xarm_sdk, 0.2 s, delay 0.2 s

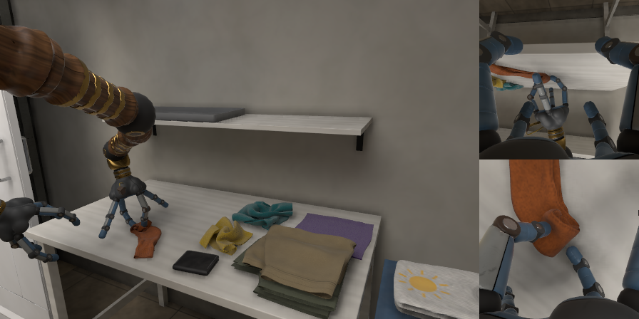R 687 104 26, -2 -28 -96, 8 96 -28, 41, tips 0 -30 179, 145 0 158, 0 30 179, -146 0 157. L 437 202 77, 69 -14 -71, -40 74 -54, 140, tips 0 80 179, 80 0 179, 0 -80 179, -80 0 179. Base. Camera -96 -759 545, 85 46 -25, 47 -88 -3
right.set_servo_cartesian([687.4, 104.2, 25.9, -163.8, 0.2, 175.1])
right.set_gripper_position(178)
right.move_thumb(0.0, -30.3, 178.7)
right.move_index(145.2, -0.1, 158.4)
right.move_middle(0.2, 30.2, 178.6)
right.move_ring(-146.2, 0.0, 157.2)
left.set_servo_cartesian([436.7, 201.7, 77.4, -142.8, 27.2, -132.9])
left.set_gripper_position(608)
left.move_thumb(0.0, 79.7, 179.0)
left.move_index(79.8, -0.2, 178.9)
left.move_middle(-0.4, -79.8, 179.3)
left.move_ring(-79.8, 0.0, 179.1)
base.move(0.0, 0.0, 0.0)

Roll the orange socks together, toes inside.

right.set_servo_cartesian([687.4, 104.4, 25.0, -163.8, 0.2, 175.1])
right.set_gripper_position(141)
right.move_thumb(0.0, -25.4, 178.7)
right.move_index(146.0, -0.1, 157.6)
right.move_middle(0.2, 26.2, 178.6)
right.move_ring(-146.7, 0.0, 157.1)
left.set_servo_cartesian([436.7, 201.8, 77.4, -142.8, 27.2, -132.9])
left.set_gripper_position(611)
left.move_thumb(0.0, 79.2, 178.9)
left.move_index(79.4, -0.3, 178.8)
left.move_middle(-0.4, -79.4, 179.2)
left.move_ring(-79.4, 0.0, 179.0)
